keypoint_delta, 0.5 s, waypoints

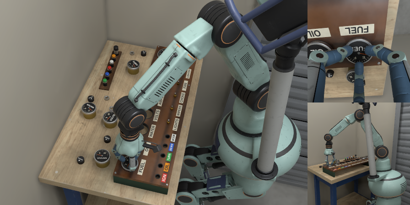R -27 999 607, 0 100 -1, -74 0 -68, 28, tips 0 -21 147, 18 10 147, -20 13 146. Camera 1084, 4 75 66, 100 -5 0

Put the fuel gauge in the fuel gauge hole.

R479477529533500544472499455t500476500i523513499m480511500
